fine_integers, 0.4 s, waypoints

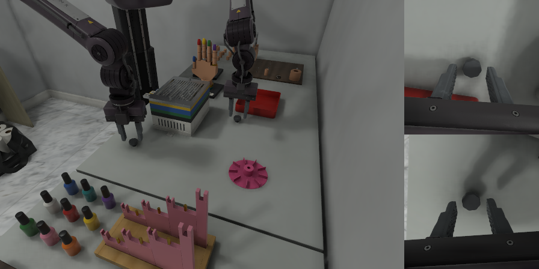R 490 -275 39, 0 0 -100, 58 81 0, 42. L 582 100 35, 1 0 -100, -77 -63 0, 42. Base. Camera 1091 -424 495, -64 46 -61, 58 82 0
48967,-27465,3881,9577,29906,32,4216,58239,10024,3487,-28374,13451,-82,4208,0,0,0

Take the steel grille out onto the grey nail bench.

48726,-27188,12945,10313,29665,-54,3216,58117,9990,5909,-28378,13443,-68,4208,-3,-14,3
